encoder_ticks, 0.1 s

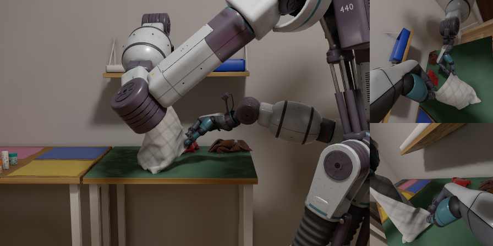R joints 8 20 -28 119 -1 -44 83, 573 2 857, 34 72 -60, 91 -42 1, 0, tips 22 48 154, 31 63 155, 6 60 155. L joints 49 36 -33 122 60 -86 -44, 604 98 1046, 41 13 -90, 0 99 14, 0, tips 19 -51 154, 30 -65 156, 5 -63 155. Torso joints 540. Base. Camera -784 1398 1202, 69 -71 -14, -72 -70 -1
2144,2276,1732,3399,2040,1544,2997,0,22,48,154,31,63,155,6,60,155,2610,2458,1668,3432,2729,1068,1542,0,19,-51,154,30,-65,156,5,-63,155,540,0,0,2048

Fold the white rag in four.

2163,2294,1723,3419,2055,1494,2978,0,24,71,146,29,49,150,6,55,152,2599,2458,1685,3435,2717,1066,1604,0,23,-73,146,29,-50,149,7,-55,151,540,0,0,2048
